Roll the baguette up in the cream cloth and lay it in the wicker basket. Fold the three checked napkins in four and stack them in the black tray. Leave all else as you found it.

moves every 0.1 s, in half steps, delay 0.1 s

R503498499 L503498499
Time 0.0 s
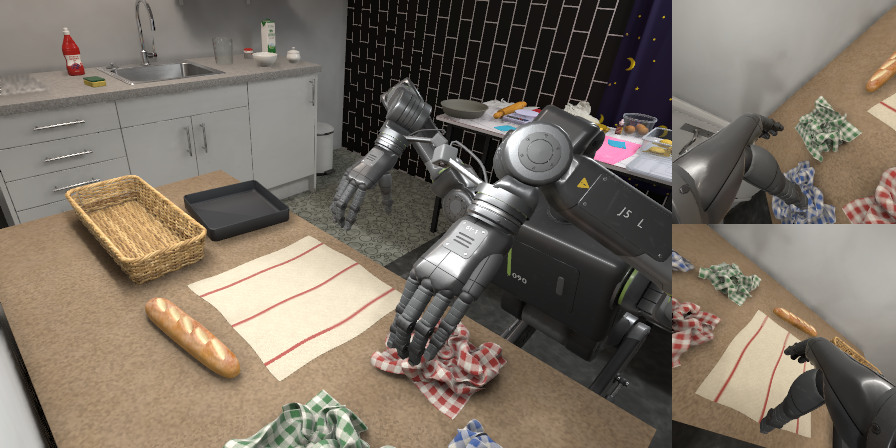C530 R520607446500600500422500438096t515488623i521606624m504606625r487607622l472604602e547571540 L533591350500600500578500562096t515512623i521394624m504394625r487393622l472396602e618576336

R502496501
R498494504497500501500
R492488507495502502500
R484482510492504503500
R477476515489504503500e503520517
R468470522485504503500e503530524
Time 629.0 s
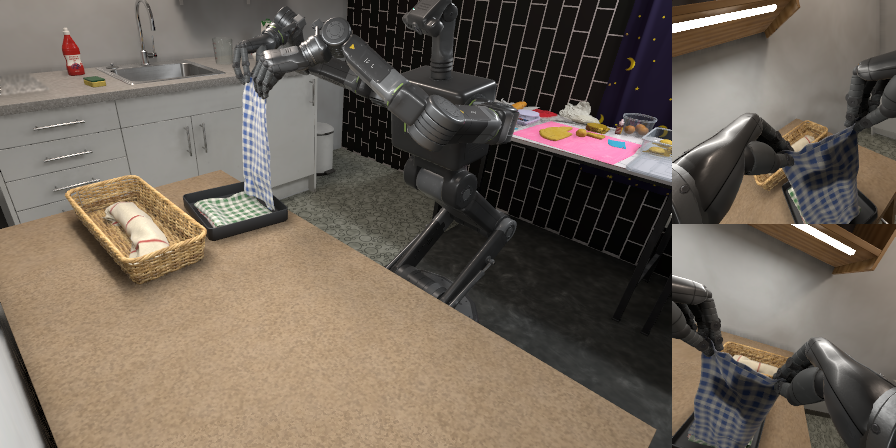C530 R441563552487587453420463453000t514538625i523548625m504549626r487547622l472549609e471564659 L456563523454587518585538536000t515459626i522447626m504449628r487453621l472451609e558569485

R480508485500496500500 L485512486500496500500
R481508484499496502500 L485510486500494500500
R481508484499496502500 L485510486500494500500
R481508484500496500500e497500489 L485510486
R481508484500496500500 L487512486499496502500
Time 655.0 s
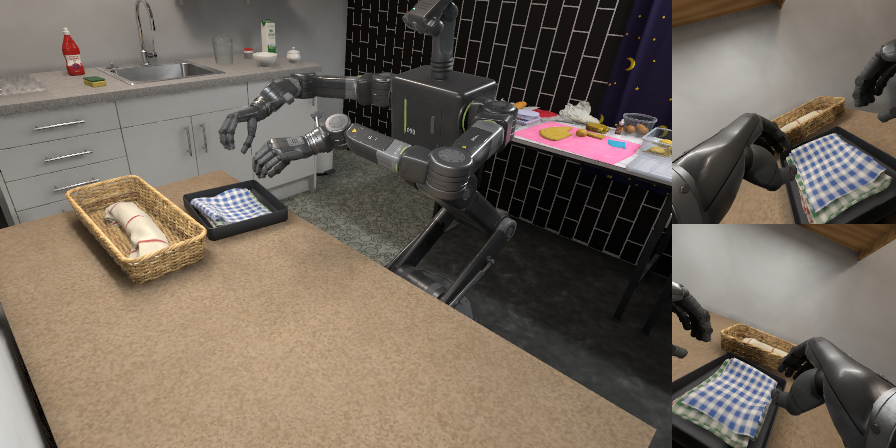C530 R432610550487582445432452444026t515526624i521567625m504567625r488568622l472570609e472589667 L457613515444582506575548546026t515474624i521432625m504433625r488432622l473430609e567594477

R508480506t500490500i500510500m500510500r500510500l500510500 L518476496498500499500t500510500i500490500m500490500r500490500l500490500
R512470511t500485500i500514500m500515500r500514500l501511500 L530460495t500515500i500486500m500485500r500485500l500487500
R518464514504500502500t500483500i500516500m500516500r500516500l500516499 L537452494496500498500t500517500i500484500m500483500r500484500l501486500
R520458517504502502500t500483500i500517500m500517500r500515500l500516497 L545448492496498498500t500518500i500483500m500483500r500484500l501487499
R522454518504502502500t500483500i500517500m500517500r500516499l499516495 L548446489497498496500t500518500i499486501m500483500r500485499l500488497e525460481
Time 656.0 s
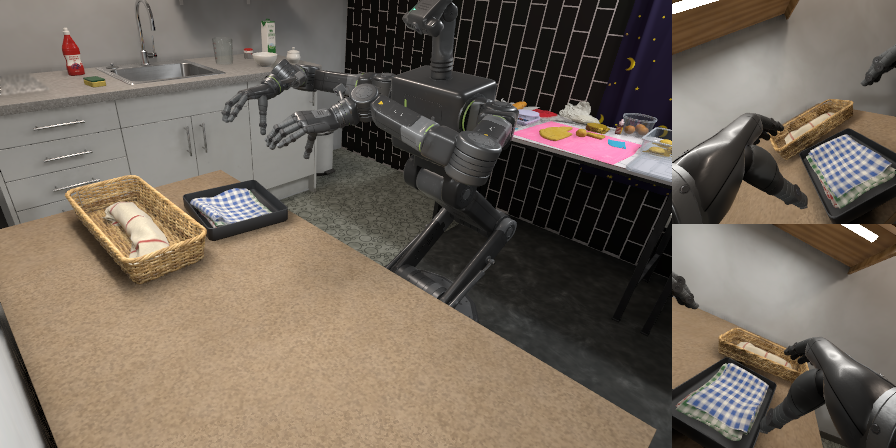C530 R439595557482584450432452445096t515488623i521605624m504606626r488605622l472604602e474584671 L474594510447585501576547545096t515511623i521395624m504394625r487395622l473401605e577583470

R528458519505502503500e505482507 L558456483496498495500l499496498
R528460521505502503500e505486507 L559458481496498495500
R530460520507504504500 L562460480496498495500
R531462523507504504500 L563464478496498495500
R532460521505502503500 L563466478
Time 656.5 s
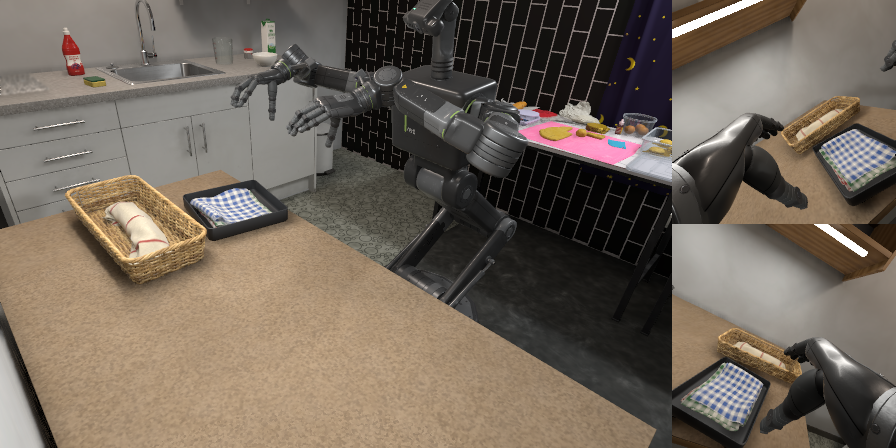C530 R445585562478586454431453444096t515488623i521605625m504607626r488607622l472604602e475580673 L489584506450586496577547544096t515512623i521395624m504394625r487393622l472396602e587576466

R528466519505502503500 L557470480497500496500
R526470515 L549474483497500496500
R520478513504502502500 L539482486497498496500e531484496
R513486509 L528488490e527488496
R509492505 L516494495498500499500
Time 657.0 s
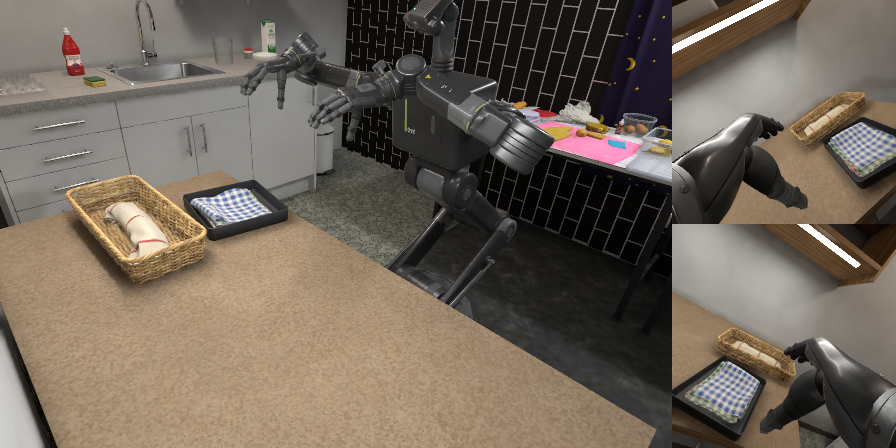C530 R451579567476587458431454444096t515488623i521605625m504607626r488607622l472604602e476578675 L500579501452587494577546544096t515512623i521395624m504394625r487393622l472396602e598572463

hold
hold
hold
hold
hold
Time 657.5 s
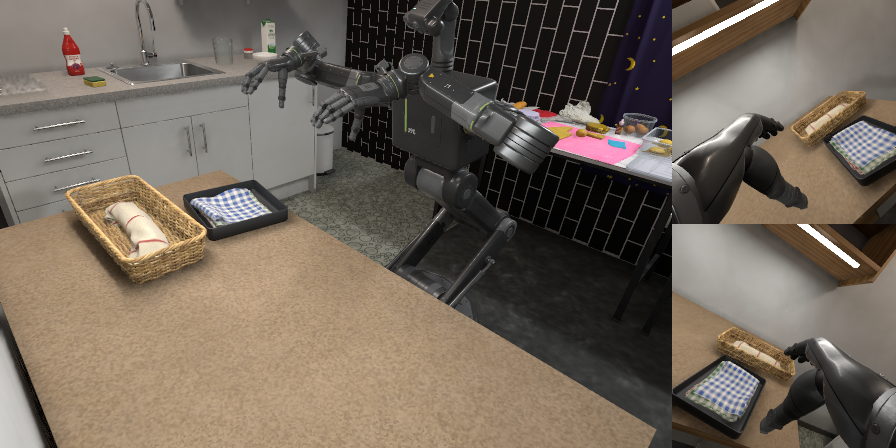C530 R451578567476587458431454444096t515488623i521605625m504607626r488607622l472604602e476577675 L502578501452588493577546544096t515512623i521395624m504394625r487393622l472396602e600571463

hold
hold
hold
hold
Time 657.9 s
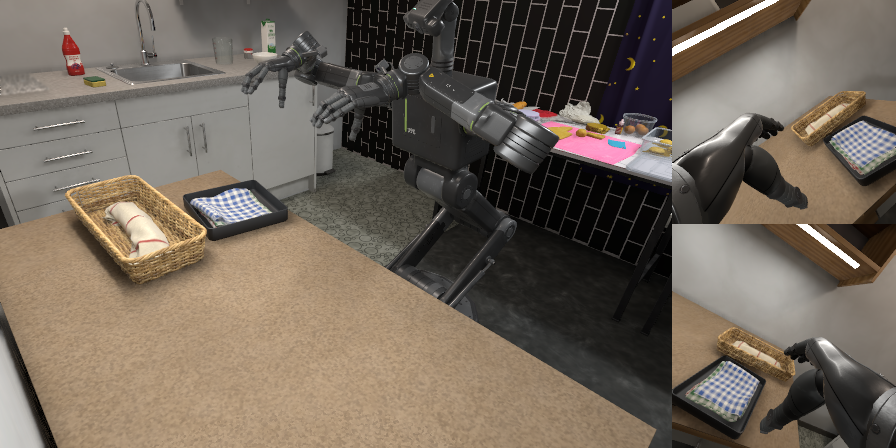C530 R451578567476587458431454444096t515488623i521605625m504607626r488607622l472604602e476577675 L502578501452588493577546544096t515512623i521395624m504394625r487393622l472396602e600571463

hold
hold
hold
hold
hold
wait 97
done
